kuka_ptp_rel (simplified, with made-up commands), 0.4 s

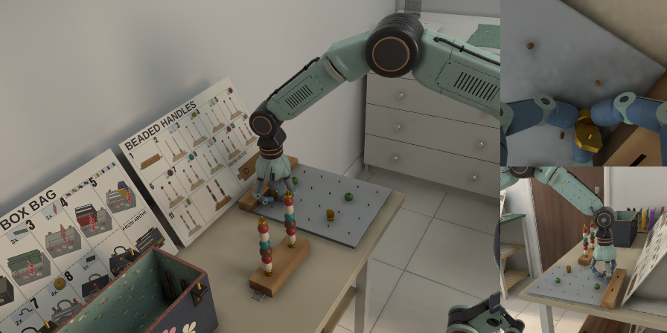R joints 3 53 70 1 50 9, 602 -31 812, -1 0 -100, 98 -22 -1, 14, tips 0 -14 132, 14 7 132, -14 7 132. Torso joints 270. Base. Camera 232 906 1610, 35 -75 -56, -93 -36 -10

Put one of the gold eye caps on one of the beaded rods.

PTP_REL {A1 -0.09, A2 -2.85, A3 0.63, A4 -0.06, A5 2.18, A6 -1.35}
GRIP(0.0)
